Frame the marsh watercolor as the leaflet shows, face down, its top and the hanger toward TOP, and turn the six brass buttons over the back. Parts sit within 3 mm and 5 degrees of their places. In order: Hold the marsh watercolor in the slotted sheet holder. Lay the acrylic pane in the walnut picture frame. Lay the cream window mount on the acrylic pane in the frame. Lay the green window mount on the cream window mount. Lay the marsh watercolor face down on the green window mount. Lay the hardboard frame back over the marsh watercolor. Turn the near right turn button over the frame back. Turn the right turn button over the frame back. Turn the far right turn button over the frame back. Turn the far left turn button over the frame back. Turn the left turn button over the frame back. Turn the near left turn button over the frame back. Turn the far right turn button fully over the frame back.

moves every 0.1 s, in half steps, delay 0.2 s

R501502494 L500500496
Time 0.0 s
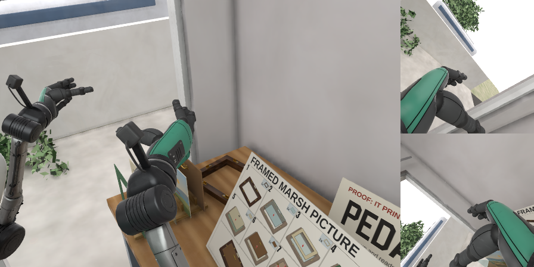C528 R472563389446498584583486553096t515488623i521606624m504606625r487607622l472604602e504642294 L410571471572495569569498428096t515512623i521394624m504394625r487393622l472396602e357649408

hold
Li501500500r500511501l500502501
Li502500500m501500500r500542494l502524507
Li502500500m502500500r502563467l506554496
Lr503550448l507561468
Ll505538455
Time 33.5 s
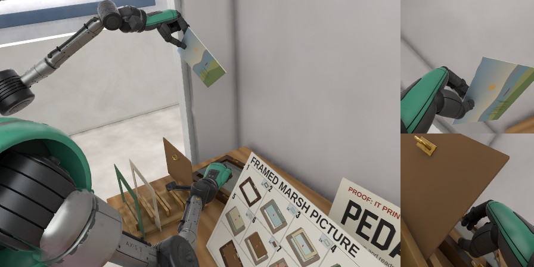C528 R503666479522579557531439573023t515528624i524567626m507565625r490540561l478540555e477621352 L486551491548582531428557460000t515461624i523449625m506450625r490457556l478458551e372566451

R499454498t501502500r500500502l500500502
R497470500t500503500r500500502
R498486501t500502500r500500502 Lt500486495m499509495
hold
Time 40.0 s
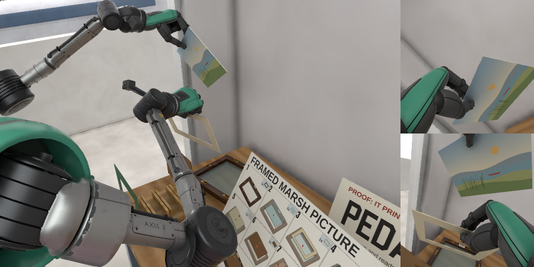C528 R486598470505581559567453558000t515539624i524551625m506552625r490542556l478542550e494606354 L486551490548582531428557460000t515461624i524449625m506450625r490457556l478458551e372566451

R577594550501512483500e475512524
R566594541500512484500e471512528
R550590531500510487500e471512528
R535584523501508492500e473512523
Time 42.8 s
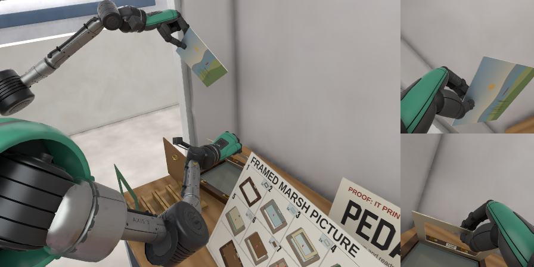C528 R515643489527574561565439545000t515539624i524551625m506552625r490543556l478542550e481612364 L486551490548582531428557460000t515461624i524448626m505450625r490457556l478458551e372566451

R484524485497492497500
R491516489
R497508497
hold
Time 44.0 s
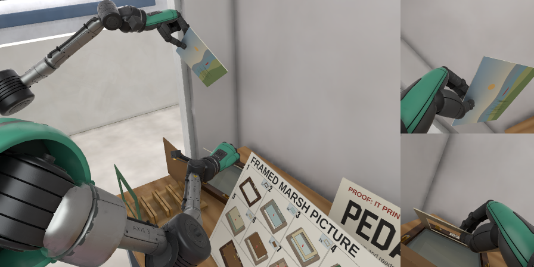C528 R512650485525574562560438550000t515539624i524550625m506551625r490543556l478542550e482615359 L486551490548582531428557460000t515461624i524448626m505450625r490457556l478458551e372566451

R483536486501496486500t502512496i498494498m500495498
R485536489495496491500t500504499i499498499m500498499
R489532493490494495500t500500499i500501500m500501500
R492528497484494500500t500500499i500502500m500502500
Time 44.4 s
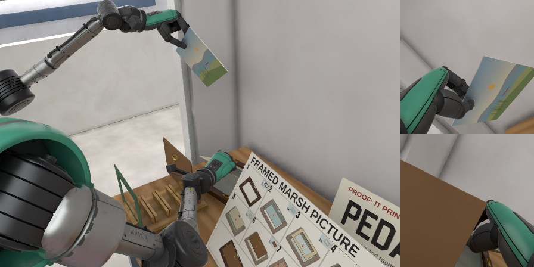C528 R508656482530571564553432551000t515538624i523550625m506551625r490543556l478542550e480617357 L486551490548582531428557460000t515461624i524448626m505450625r490457556l478458551e372566451

R492528497483496502500t500500499i500503500m500503500
R493524498483496502500t500500499i500503500m500503500
R490522495484496503500t500497499i501508500m500508500r500499501l500499501 Lt499486495m500508496
R488512492489498502500t501494500i501513501m500512501r500500503l501497503
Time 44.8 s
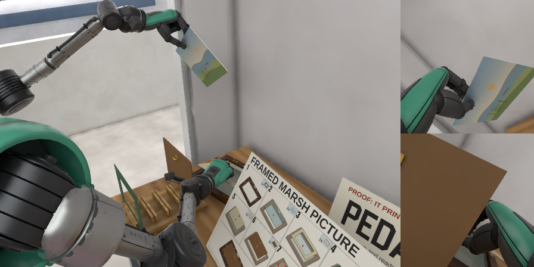C528 R507662481529575560550435558003t514534624i523552625m506553625r490543556l478542550e480618356 L486551490548582531428557460000t515461624i524448626m505450625r490457556l478458551e372566451

R484504487t501494500i501514500m500509501r500499504l500499504
R481496484i500506500m500504500r500497505l500499503
R483488483t500499500i499500500r500498506l501499505
R488470489m500499500l501499504
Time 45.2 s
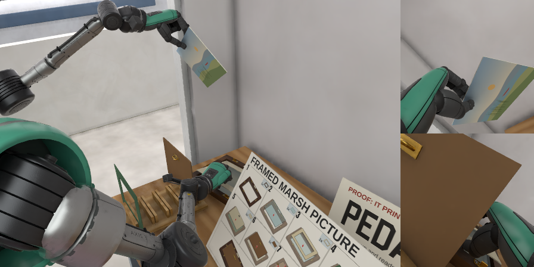C528 R504666479527580553549441564022t515528624i524565625m506564625r490542559l478540553e480618356 L486551490548582531428557460000t514461624i524449626m505450625r490457556l478458551e372566451

R495456497t500502500i500498500r500501503l501500504
R498458501t500503500r500500502l500500502
R500474500
R500486500
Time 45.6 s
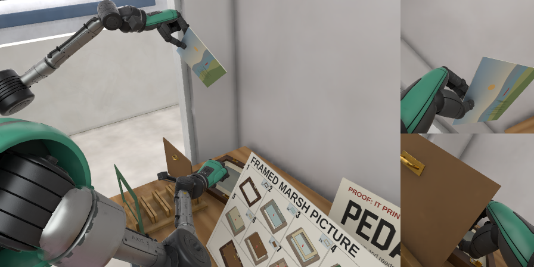C528 R501661477527580553549441564023t515527624i523565625m506564625r490541565l479539558e482618352 L486551490548582531428557460000t514461624i524449625m505450625r490457556l478458551e372566451

hold
hold
hold
R497496484501500504500t500497500i500502500m500503500 Lt500486495i499506497
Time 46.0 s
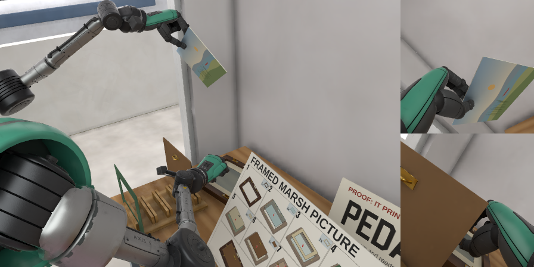C528 R501657477527580553549441564020t515530624i524564625m506564625r490540566l478539559e483617352 L486551490548582531428557460000t514461624i524449625m505450625r490457556l478458551e372566451

R493492464502500511500
R482482433504500520500e532496430
R467470410503502529500e538490409
R442454402500504534500e532488412
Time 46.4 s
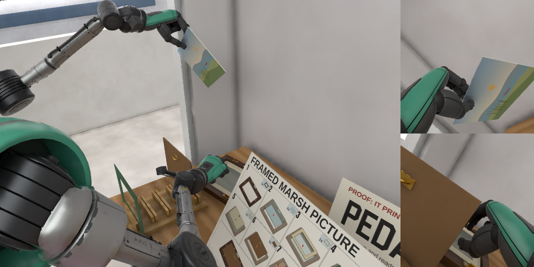C528 R501657475525581553550442564022t515528624i524565625m506566625r490540566l478539559e485617348 L486551491548582531428557460000t514461624i524449625m505450625r490457556l478458551e372566451

R417442413494508536500e519492433
R397434432490512535500e504500468
R386432450486514533500
R381430462483514530500
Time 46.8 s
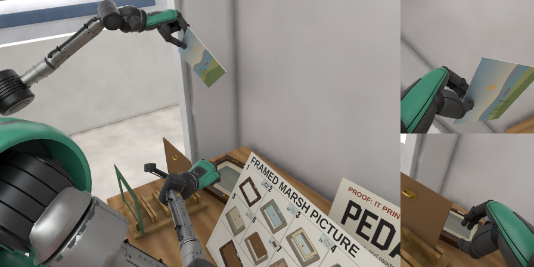C528 R490648455508584554564455562025t515527624i524566625m506567625r490540566l478539559e491616331 L486551490548582531428557460000t514461624i524449625m505450625r490457556l478458551e372566451

R377430471481514530500
R375428480479514528500e444528582
R376430485480514525500e433522600
R386440490480514523500e427516596
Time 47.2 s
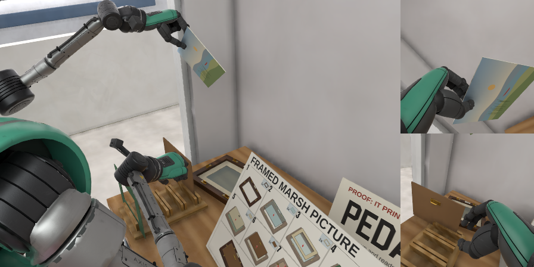C528 R466634446494589545578476558025t515527624i524566625m506567625r490540566l478539559e485620335 L486551490548582531428557460000t514461624i524449625m505450625r490457556l478458551e372566451

R401458492483512520500e428510582
R431482496488508513500
R463504497
R486510499497502503500
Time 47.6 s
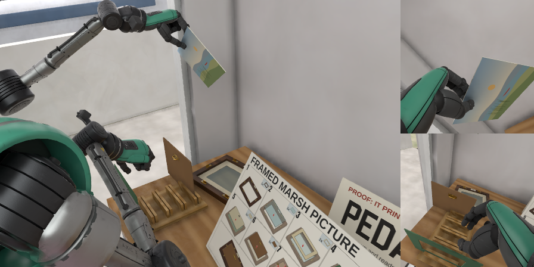C528 R443623443483592535585497552025t515527624i524566625m506567625r490540566l478539559e472623353 L486551490548582531428557460000t514461624i524449625m505450625r490457556l478458551e372566451

hold
hold
hold
hold
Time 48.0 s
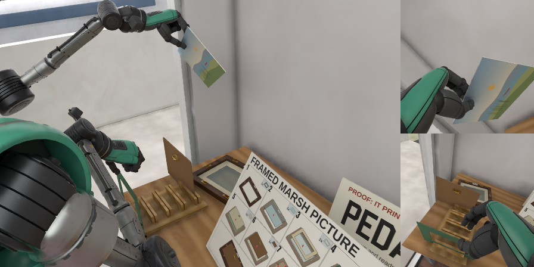C528 R438624443481593532587501550025t515527624i524566625m506567625r490540566l478539559e468624355 L486551490548582531428557460000t514461624i524449625m505450625r490457556l478458551e372566451

hold
R500508500
R500522500500498500500
R497540503
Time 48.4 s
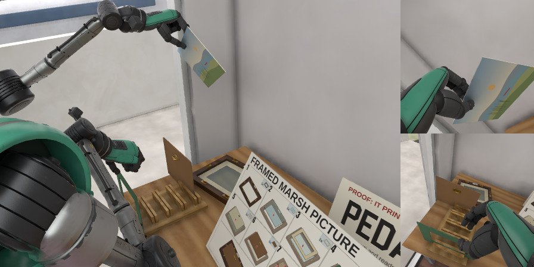C528 R438624443481593532587501550025t515527624i524566625m506567625r490540566l478539559e468624355 L486551490548582531428557460000t514461624i524449625m505450625r490457556l478458551e372566451

R497552505t500502500i500498500m500497500
R495558507t500504500i500496500m500495500
R495554504i500496500m500495500
R497540503t500504500i500496500m500495500
